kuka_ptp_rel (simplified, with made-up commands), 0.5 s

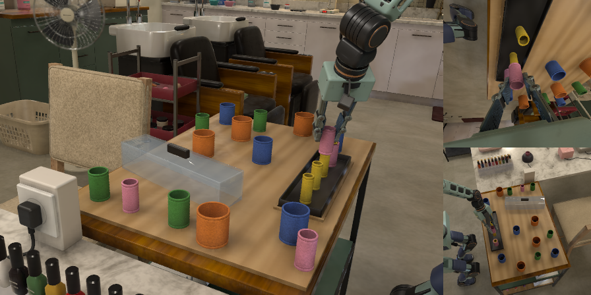R joints 22 13 36 136 -57 41 121, 403 -48 124, 21 -41 -89, 87 49 -2, 31. Torso joints 305. Base. Camera 231 885 443, 40 -84 -37, -90 -44 4

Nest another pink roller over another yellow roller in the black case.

PTP_REL {A1 -2.90, A2 7.47, A3 -2.70, A4 1.12, A5 -11.75, A6 -1.08, A7 12.39}
GRIP(0.0)
